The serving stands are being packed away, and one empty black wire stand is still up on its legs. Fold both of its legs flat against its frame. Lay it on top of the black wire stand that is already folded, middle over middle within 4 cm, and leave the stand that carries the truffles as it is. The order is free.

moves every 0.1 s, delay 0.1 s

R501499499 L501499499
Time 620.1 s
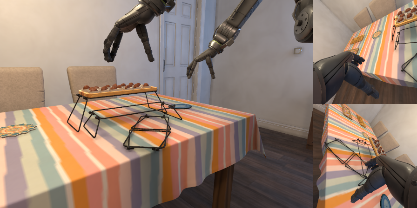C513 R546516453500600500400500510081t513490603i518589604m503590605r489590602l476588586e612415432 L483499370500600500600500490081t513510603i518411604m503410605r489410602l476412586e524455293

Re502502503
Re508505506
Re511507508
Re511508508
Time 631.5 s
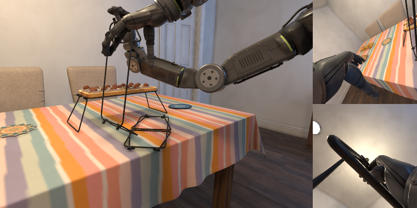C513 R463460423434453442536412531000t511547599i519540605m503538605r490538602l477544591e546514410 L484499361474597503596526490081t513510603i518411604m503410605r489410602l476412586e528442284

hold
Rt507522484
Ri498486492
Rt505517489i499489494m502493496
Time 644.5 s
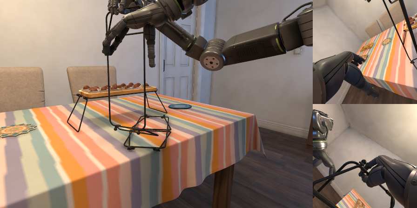C513 R473467396467564431472423442000t512541600i521542604m503537604r490538602l476543592e555494438 L485499361474597503596526490081t513510603i518411604m503410605r489410602l476412586e528441284

hold
Ri499499500
hold
hold
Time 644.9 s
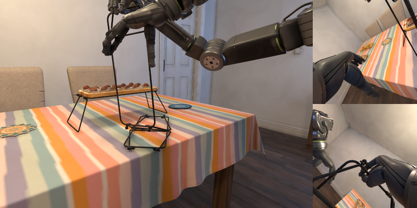C513 R473467396467564431472423442000t512541600i521542604m503537604r490538602l476543592e555494438 L485499361474597503596526490081t513510603i518411604m503410605r489410602l476412586e528441284

hold
hold
hold
hold
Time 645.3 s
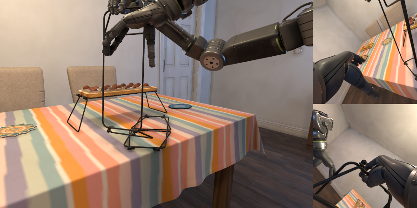C513 R473467396467564431472423442000t512541600i521542605m503537604r490538602l476543592e555494438 L485499361474597503596526490081t513510603i518411604m503410605r489410602l476412586e528441284

hold
hold
hold
hold
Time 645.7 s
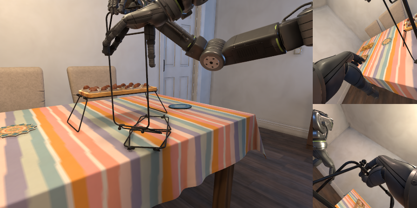C513 R473467396467564431472423442000t512541600i521542605m503537604r490538602l476543592e555494438 L485499361474597503596526490081t513510603i518411604m503410605r489410602l476412586e528441284

hold
hold
hold
Rt495495501
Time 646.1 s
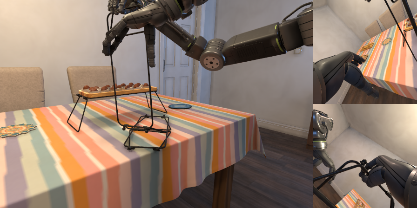C513 R473467396467564431472423442000t512541600i521542605m503536604r490538602l476543592e555494438 L485499361474597503596526490081t513510603i518411604m503410605r489410602l476412586e528441284

hold
hold
hold
hold
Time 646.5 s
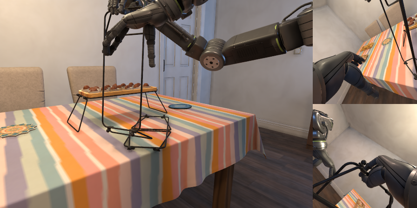C513 R473467396467564431472423442000t512541599i521542604m503536604r490538602l476543592e555494438 L485499361474597503596526490081t513510603i518411604m503410605r489410602l476412586e528441284

hold
hold
hold
hold
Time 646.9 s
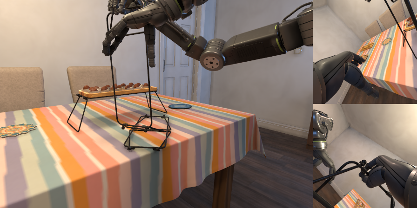C513 R473467396467564431472423442000t512540599i521542604m503536604r490538602l476543592e555494438 L485499361474597503596526490081t513510603i518411604m503410605r489410602l476412586e528441284

Ri501500500
hold
hold
Ri499500500
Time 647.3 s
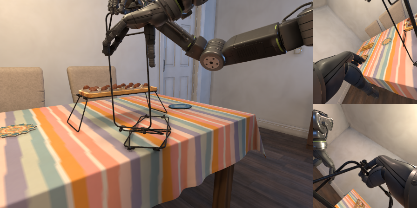C513 R473467396467564431472423442000t512540599i522542604m503536604r490538602l476543592e555494438 L485499361474597503596526490081t513510603i518411604m503410605r489410602l476412586e528441284

hold
hold
Ri500499500
hold
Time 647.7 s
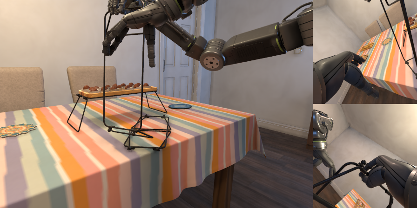C513 R473467396467564431472423442000t512540599i521542605m503536604r490538602l476543592e555494438 L485499361474597503596526490081t513510603i518411604m503410605r489410602l476412586e528441284

hold
hold
hold
Ri499499499
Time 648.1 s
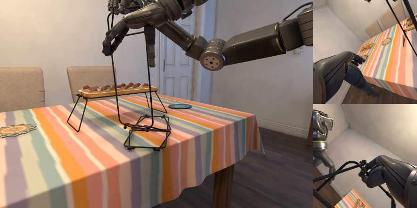C513 R473467396467564431472423442000t512540599i521542605m503536604r490538602l476543592e555494438 L485499361474597503596526490081t513510603i518411604m503410605r489410602l476412586e528441284

hold
hold
hold
hold
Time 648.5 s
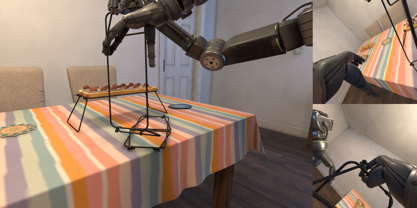C513 R473467396467564431472423442000t512540599i521542604m503536604r490538602l476543592e555494438 L485499361474597503596526490081t513510603i518411604m503410605r489410602l476412586e528441284

hold
hold
hold
hold
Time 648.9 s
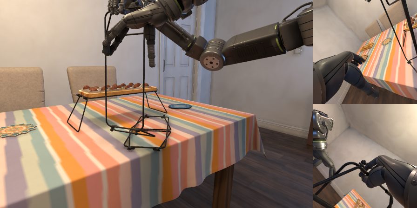C513 R473467396467564431472423442000t512540599i521542604m503536604r490538602l476543592e555494438 L485499361474597503596526490081t513510603i518411604m503410605r489410602l476412586e528441284

hold
hold
hold
hold
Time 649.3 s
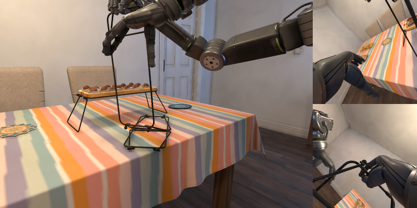C513 R473467396467564431472423442000t512540599i521542604m503536604r490538602l476543592e555494438 L485499361474597503596526490081t513510603i518411604m503410605r489410602l476412586e528441284

R501499499
R501503500
R501508501
R501514502501499500500
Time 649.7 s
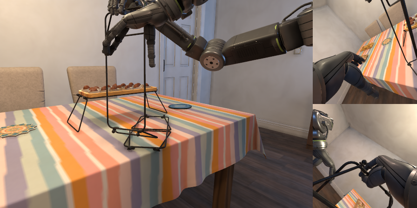C513 R473467396467564431472423442000t512540599i521542604m503536604r490538602l476543592e555494438 L485499361474597503596526490081t513510603i518411604m503410605r489410602l476412586e528441284

R501518503
R502522504503499499500
R504523506504499498500
R508523511506499497500
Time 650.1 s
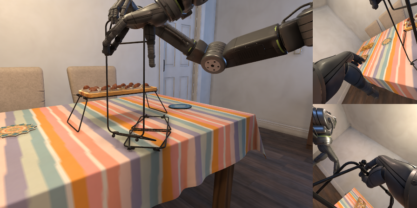C513 R473474398468565431472424441000t512540599i521542604m503536604r490538602l476543592e556497438 L485499361474597503596526490081t513510603i518411604m503410605r489410602l476412586e528442284

R512522517507500496500e513497513
R517520525510500495500e519487521
R521519533513500494500e524479525
R524517539516500493500e523471525
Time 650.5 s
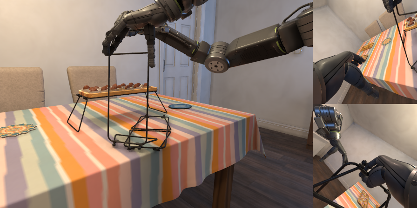C513 R477482404471573437469431434000t512540599i521542604m503536604r490538602l476543592e561497443 L485499361474597503596526490081t513510603i518411604m503410605r489410602l476412586e528442284

R525517542519500491500e523468522
R525518544521500490500e521465519
R525519545522500489500e519466515
R525520545523500489500e517466512
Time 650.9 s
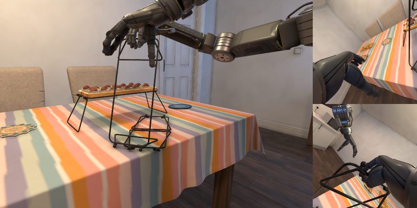C513 R485489419479587455464450421000t512540599i521542604m503536604r490538602l476543592e569487451 L485499361474597503596526490081t513510603i518411604m503410605r489410602l476412586e528442284

R526521544523500489500e517462510 Le500499502
R526523543523500489500e516461507
R525525543522501489500e513464505
R525527542522501489500e511468502
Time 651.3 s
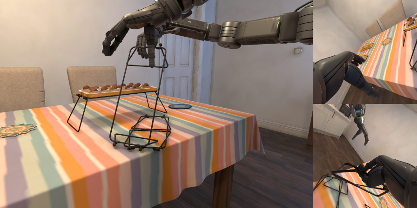C513 R493497435490597479459477412000t512540599i521542604m503536604r490538602l476543592e575474455 L485499361474597503596526490081t513510603i518411604m503410605r489410602l476412586e528441284

R524529541522501489500e509474500
R524531540522501489500e506483500
R523534540521500490500m499503502e505492500
R522539539518500491500
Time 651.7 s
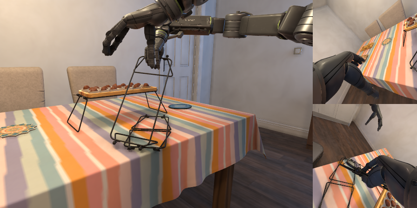C513 R501508451502600503457504410000t512540599i521542604m503536604r490538602l476543592e580465456 L485498361474597503596526490081t513510603i518411604m503410605r489410602l476412586e529441284

R522543538516500492500
R521548536512500494500
R520551534509500496500
R518554531506500497500
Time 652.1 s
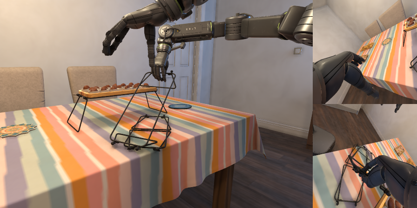C513 R508523465510598520458522412000t512540599i521542604m503536604r490538602l476543592e581467457 L485498361474597503596526490081t513510603i518411604m503410605r489410602l476412586e529441284

R516555528t497502500i499496499m500501500l501499500
R514555524t500516493i497489496m500497498l501498499
R512555520501501500500t503527483i496482490m501493495l501497499
R510553516t504527482i495485491
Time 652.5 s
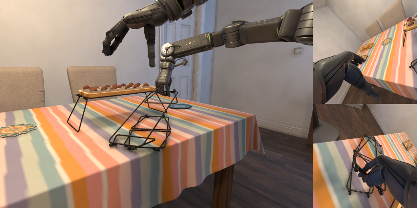C513 R513542475512597523459526413000t512544599i521537603m503536604r490538602l476544592e580473457 L485498361474597503596526490081t513510603i518411604m503410605r489410602l476412586e529441284

R508550512t504523485i497489494
R506545509t504521486i499488493l502495498
R506539508
R505529507t505522485i500487493
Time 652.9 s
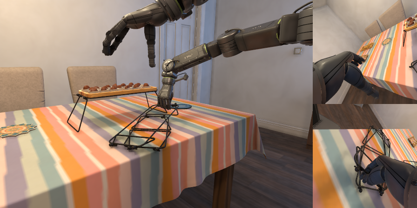C513 R515559479512597523458526413000t511547598i517535602m504533601r490538602l476545592e576482455 L485498361474597503596526490081t513510603i518411604m503410605r489410602l476412586e529441284

R505520505t506522485
R504510503t506523485i499487493l500497499
hold
hold
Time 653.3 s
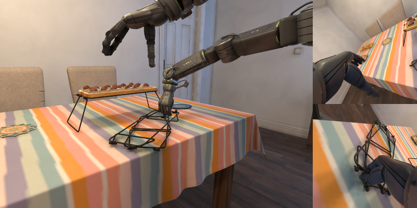C513 R516566481512597523458526413000t511547599i517536602m504533601r490538602l477543592e573487453 L485499361474597503596526490081t513510603i518411604m503410605r489410602l476412586e529441284

hold
R501498499t505517489i499489494m500497498
Rt502506497i499496498m500499499l500499500
R501499499500500501500t500499500i500501500m500501500r500501500l500501500
Rt500498500r500502500l500501500
Rt501498500i500502500m500503501r500503500l500502500
R501497499t500497501i500503501m500504501r500503500l500502500
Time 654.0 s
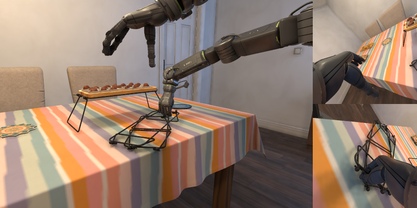C513 R516566482511597523458526413000t511547598i517536602m504534601r490539602l477545592e573488453 L485499361474597503596526490081t513510603i518411604m503410605r489410602l476412586e529441284

R501492498t500490502i501508502m500509502r500507500l500506499
R501483498t500476505i502513503m499519504r500514501l500513499
R503470497t500462505i502523505m499527505r500522501l500515500
R504457496t499461506i503529506m499532507r500521500l500517500
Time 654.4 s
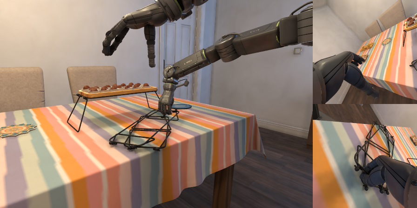C513 R516563482511597523458526413000t511546596i517537600m504536597r489550603l477555591e574486454 L485499361474597503596526490081t513510603i518411604m503410605r489410602l476412586e529441284

R505446494t499462507i504531508m498530509r500514499l500514500
R506441493t498465507m498527509r500508499
R505446493500501500500t499484501i499514500m499516502
R505456494t500495501i498505499m500507501
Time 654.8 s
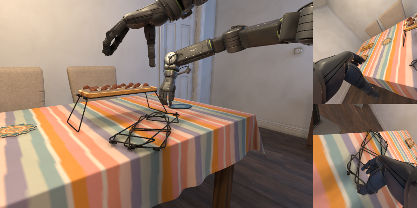C513 R517546480511597524458526413042t511511602i521567608m502566605r489569602l477571592e581478458 L485498361474597503596526490081t513510603i518411604m503410605r489410602l476412586e529441284

R503472496t501498501r500501500
Rm501500500
Ri499500499
hold
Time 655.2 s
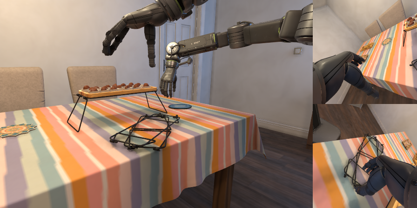C513 R518537479511596524457526414050t511508603i519570607m503571606r489570602l477572592e586474459 L485498361474597503596526490081t513510603i518411604m503410605r489410602l476412586e529441284

R501498498t501500501m500499500
hold
Ri499500500
hold
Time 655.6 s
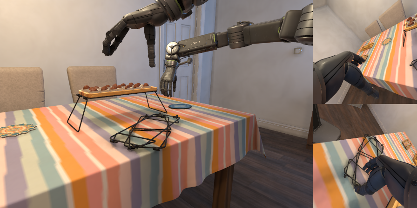C513 R518537479511597524457526413049t512508604i518570606m503571605r489570602l477572592e586474459 L485498361474597503596526490081t513510603i518411604m503410605r489410602l476412586e529441284

hold
hold
hold
hold
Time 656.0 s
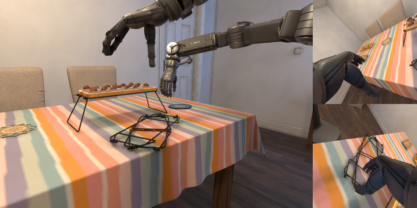C513 R518537479511597524457526413049t512508604i517570606m503570605r489570602l477572592e586474459 L485498361474597503596526490081t513510603i518411604m503410605r489410602l476412586e529441284

done
